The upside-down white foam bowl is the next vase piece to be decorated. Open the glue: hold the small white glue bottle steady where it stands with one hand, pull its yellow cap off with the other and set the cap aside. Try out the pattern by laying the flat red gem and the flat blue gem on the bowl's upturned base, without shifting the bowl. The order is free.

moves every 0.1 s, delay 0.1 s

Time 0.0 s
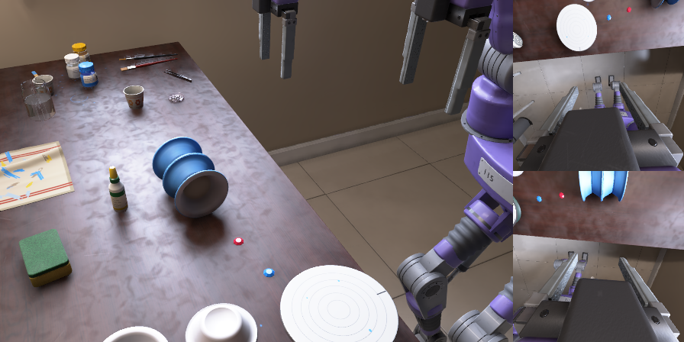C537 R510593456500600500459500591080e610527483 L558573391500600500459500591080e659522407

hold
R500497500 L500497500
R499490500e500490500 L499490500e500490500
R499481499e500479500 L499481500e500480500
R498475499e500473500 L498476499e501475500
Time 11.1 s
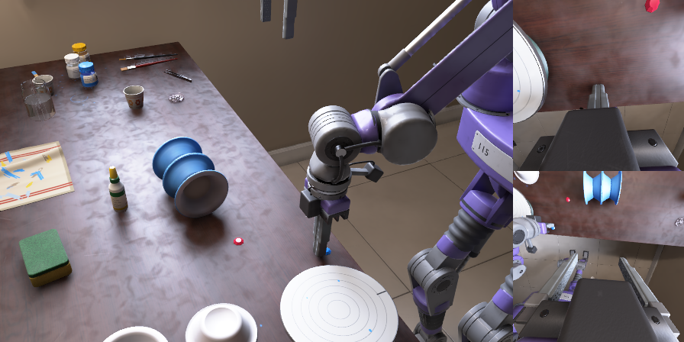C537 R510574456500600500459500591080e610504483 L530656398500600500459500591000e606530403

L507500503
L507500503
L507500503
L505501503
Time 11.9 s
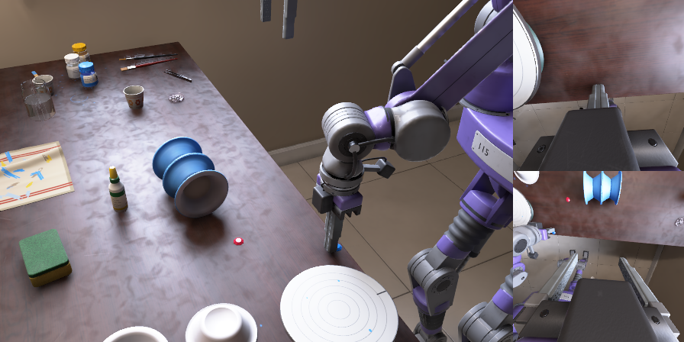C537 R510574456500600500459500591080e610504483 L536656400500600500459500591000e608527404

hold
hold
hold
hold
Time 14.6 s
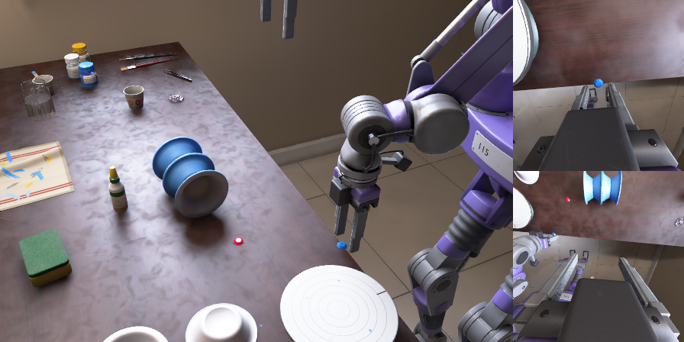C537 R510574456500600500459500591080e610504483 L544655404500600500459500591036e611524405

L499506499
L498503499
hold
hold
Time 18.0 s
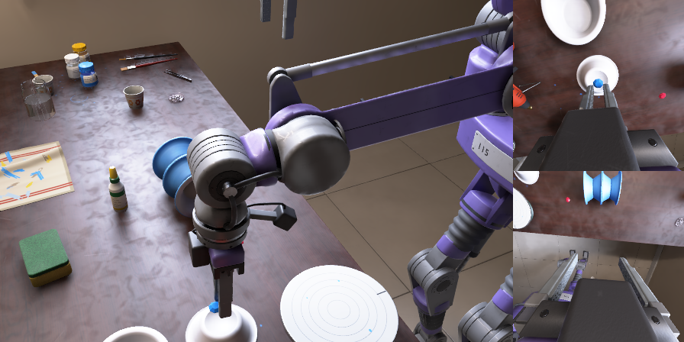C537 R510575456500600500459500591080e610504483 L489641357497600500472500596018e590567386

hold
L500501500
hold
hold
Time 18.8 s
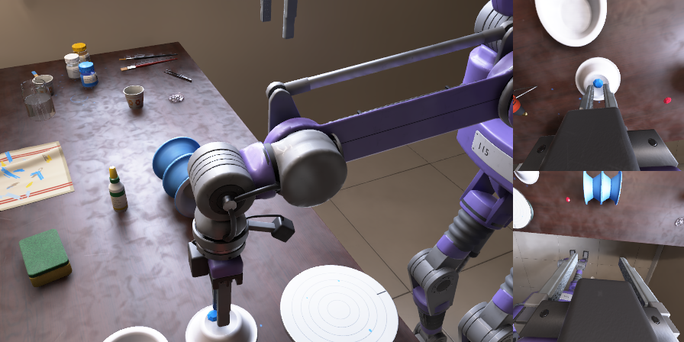C537 R510574456500600500459500591080e610504483 L489646357497600499472500596018e590569386

hold
hold
hold
hold
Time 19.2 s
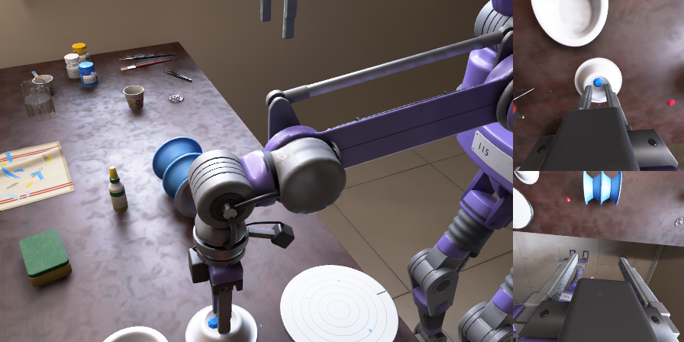C537 R510574456500600500459500591080e610504483 L489648357497600499472500596025e590570386

hold
L500497500
L500492500
L500488501
L500486504500500500475
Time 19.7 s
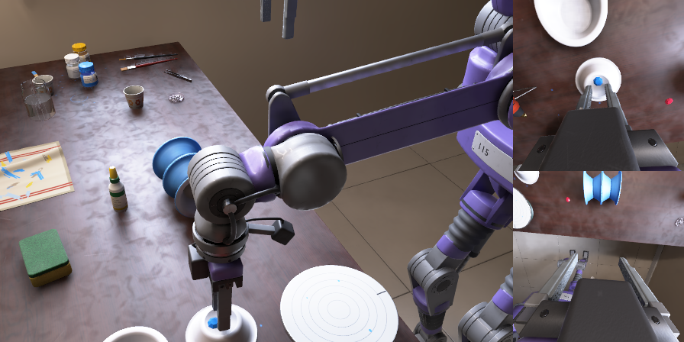C537 R510574456500600500459500591080e610504483 L489645357497600499472500596025e590569386

L500492520500498499500
L500499538500497499500
L500502550500496499500
L501502554500496499500
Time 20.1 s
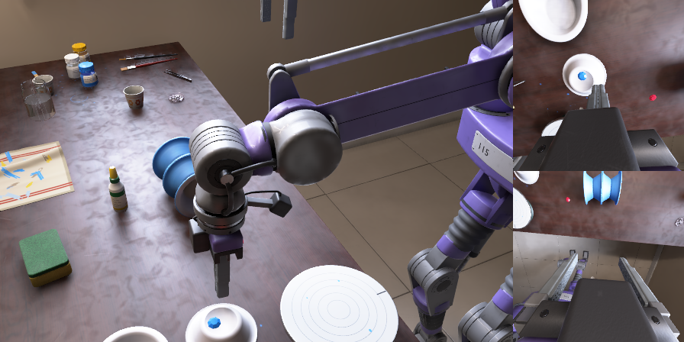C537 R510574456500600500459500591080e610504483 L489643368498600499469500595000e590563390

L500502555501496499500
L500503554501495499500
L500506551501495499500
L500511545501496499500
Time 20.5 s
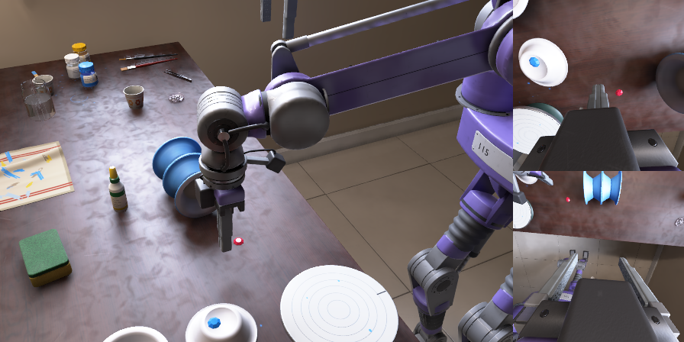C537 R510574456500600500459500591080e610504483 L489644392499600500462500593000e590558400

L500518528
L500522511500499499500
L500516503
L500507501
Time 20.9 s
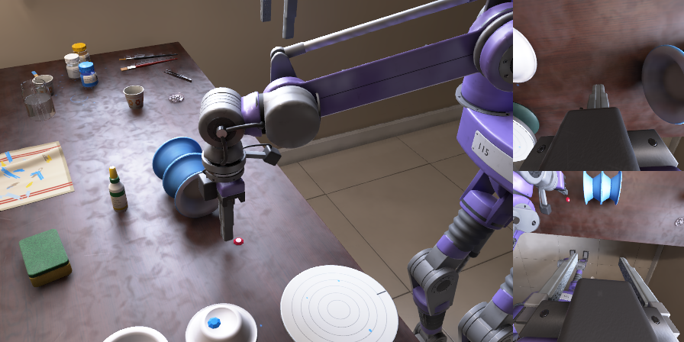C537 R510574456500600500459500591080e610504483 L489652403500600500459500591000e588561406

L500502500
hold
hold
hold
L500501500500503500500
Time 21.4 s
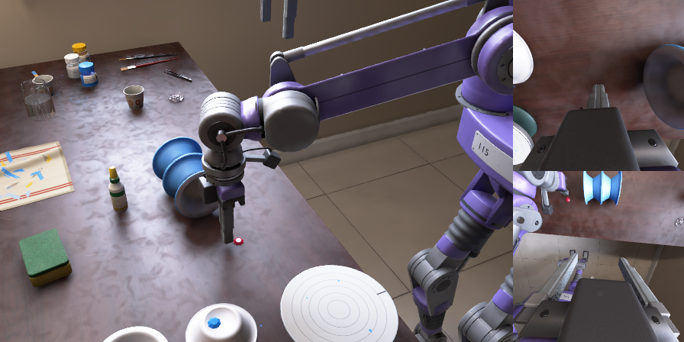C537 R510574456500600500459500591080e610504483 L489653403500600500459500591000e588563406

L500501501500506500500
L500502502500508500500
L499503503500511500500
L499504503500513500500
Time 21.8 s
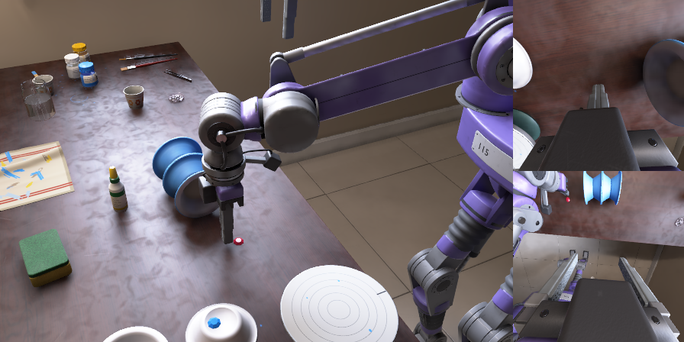C537 R510574456500600500459500591080e610504483 L488654403500600500469500595000e588563406

L499504503500514500500
L500503503500514500500
L500502502500512500500
L500502502500508500500
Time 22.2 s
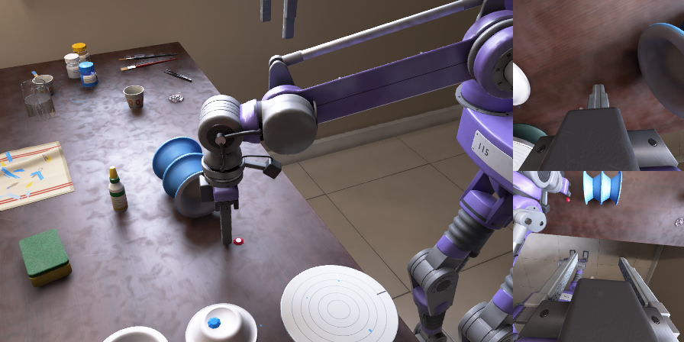C537 R510574456500600500459500591080e610504483 L488655405500600500487500599000e588564407

L500502501500505500500
L500502501500503500500
L501502500
L502501500
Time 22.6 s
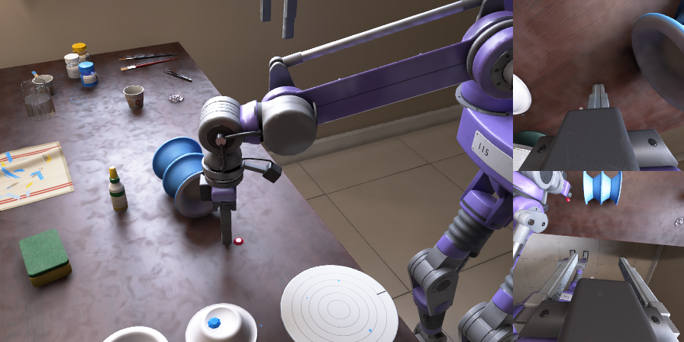C537 R510574456500600500459500591080e610504483 L488656405500600500496500600000e587565407

L502500500500499500500
L502500500500498500500
L503500500500498500500
L504500500500497500500
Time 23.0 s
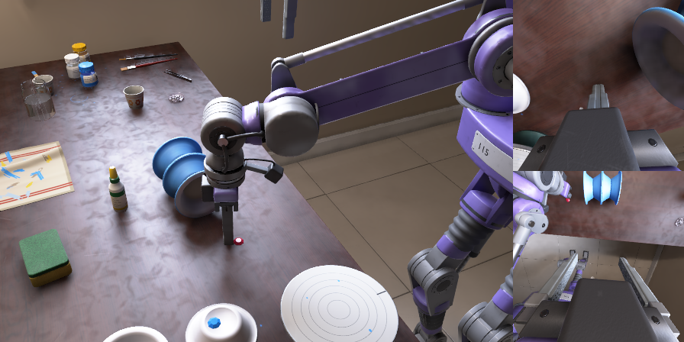C537 R510574456500600500459500591080e610504483 L489656405500600500495500600000e588564407

L505500500500497500500
L505500500500497500500
L506500499500496500500
L506501499500495500500
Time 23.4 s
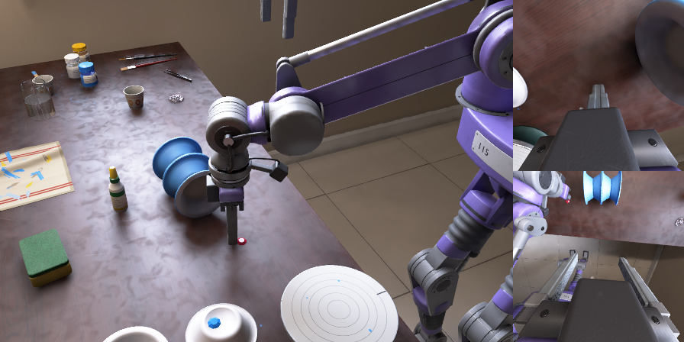C537 R510574456500600500459500591080e610504483 L491656405500600500490500600000e589560407

L505501500500495500500
L505500500500495500500
L505500500500494500500
L505500500500493500500
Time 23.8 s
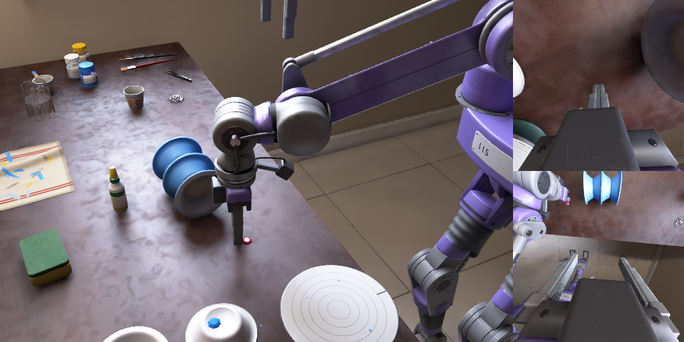C537 R510574456500600500459500591080e610504483 L493656405500600500483500599000e590557407

L506500500500493500500
L506500501500493500500
L505500501500494499500
L504500501500495499500
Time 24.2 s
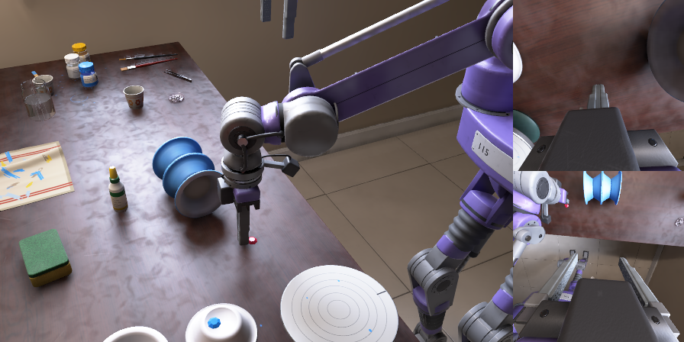C537 R510574456500600500459500591080e610504483 L496656405500600500472500596000e591554406

L504501500500495500500
L504500500500495500500
L504500501500496500500
L506500502500497500500
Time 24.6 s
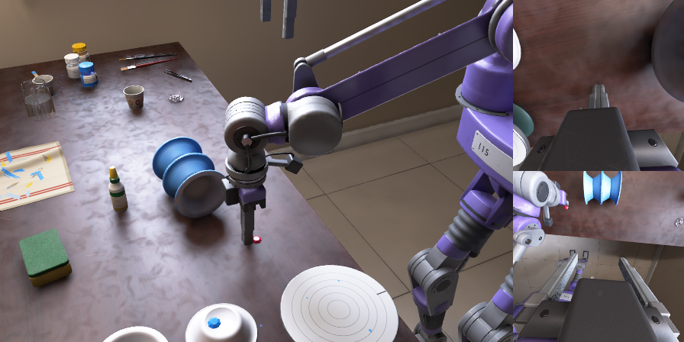C537 R510574456500600500459500591080e610504483 L498656405500600500465500594000e592553407

L507500503500497500500
L507500503500497500500
L508500503500498500500
L508501503
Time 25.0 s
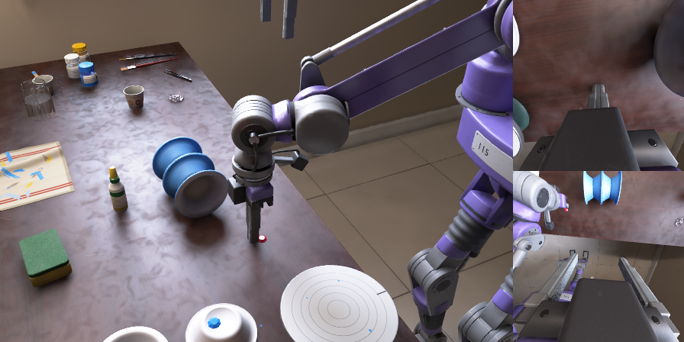C537 R510574456500600500459500591080e610504483 L501656406500600500460500592000e593550407

L507501503
L507501503
L507501503
L508500503
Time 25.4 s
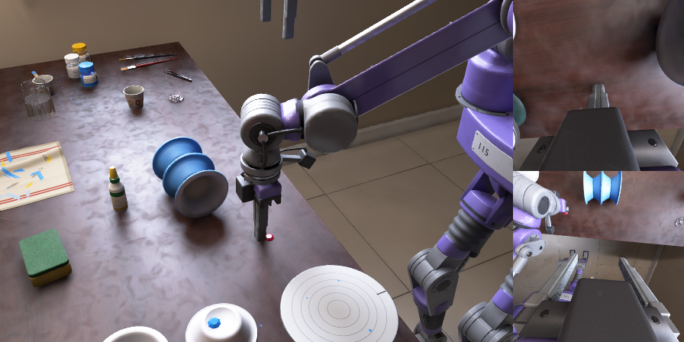C537 R510574456500600500459500591080e610504483 L504656408500600500460500592000e595546407

L508500503
L507500503
L507501503
L508500503
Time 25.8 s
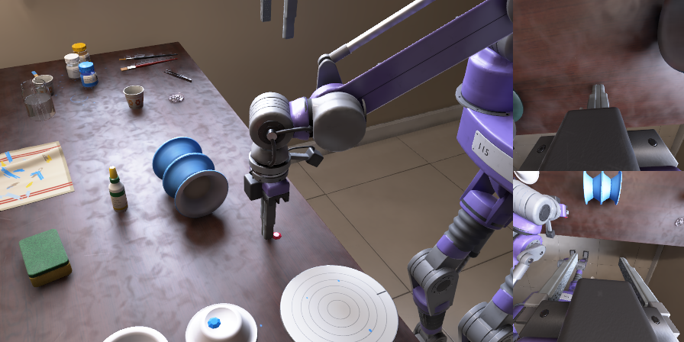C537 R510574456500600500459500591080e610504483 L507656409500600500460500592000e596544408

L508500503
L507500504
L507500504
L507500503
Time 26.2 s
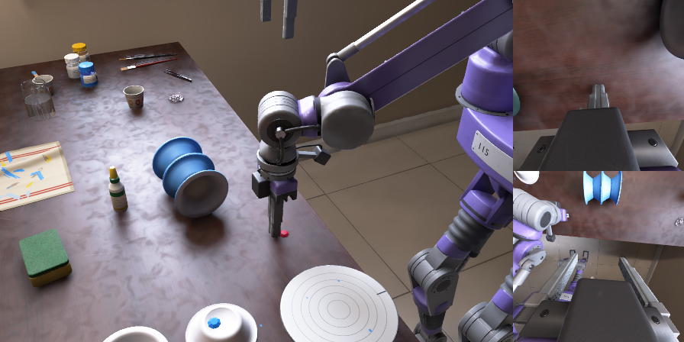C537 R510574456500600500459500591080e610504483 L511656411500600500460500592000e597542408

L507500503
L508500503
L507500503
L504500502
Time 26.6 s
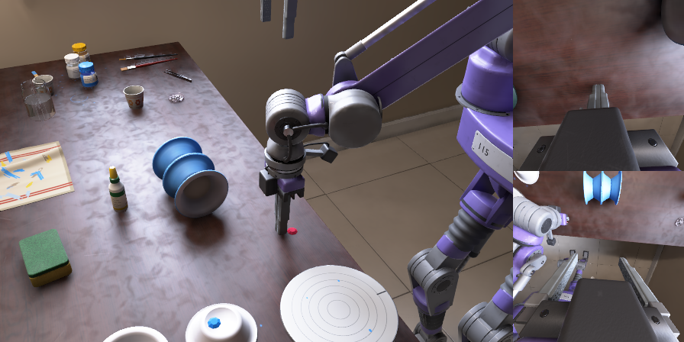C537 R510574456500600500459500591080e610504483 L514656412500600500460500592000e598539409

hold
hold
L500500498500502500500
L499500497500504500500
